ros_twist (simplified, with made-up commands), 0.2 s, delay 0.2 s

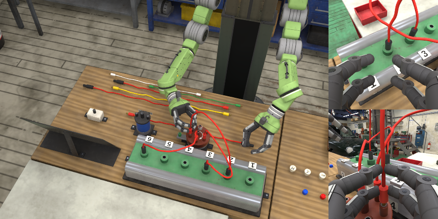R 645 -122 959, 77 64 0, 64 -77 2, 1, tips 19 -8 144, 18 9 145, -18 12 145, -18 -12 145. L 718 136 1023, 62 -35 -70, -51 -86 -2, 25, tips 18 20 147, 18 -21 147, -18 -21 147, -18 20 147. Base. Camera 1533 69 2252, -58 -20 -79, -29 96 -2

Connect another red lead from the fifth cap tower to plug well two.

right_twist: {linear: {x: -0.003, y: -0.001, z: -0.013}, angular: {x: 0.00, y: 0.00, z: 0.00}}
right_gripper: {position: 0.000}
right_thumb: {thumb_x: 0.001, thumb_y: 0.009, thumb_z: -0.010}
right_index: {index_x: 0.000, index_y: -0.008, index_z: -0.013}
right_middle: {middle_x: 0.000, middle_y: -0.003, middle_z: -0.012}
right_ring: {ring_x: 0.000, ring_y: 0.004, ring_z: -0.012}
left_twist: {linear: {x: 0.000, y: 0.000, z: 0.000}, angular: {x: 0.00, y: 0.00, z: 0.00}}
left_gripper: {position: 0.025}
left_thumb: {thumb_x: 0.000, thumb_y: 0.000, thumb_z: 0.000}
left_index: {index_x: 0.000, index_y: 0.000, index_z: 0.000}
left_middle: {middle_x: 0.000, middle_y: 0.000, middle_z: 0.000}
left_ring: {ring_x: 0.000, ring_y: 0.000, ring_z: 0.000}
cmd_vel: {linear: {x: 0.000, y: 0.000}, angular: {z: 0.00}}
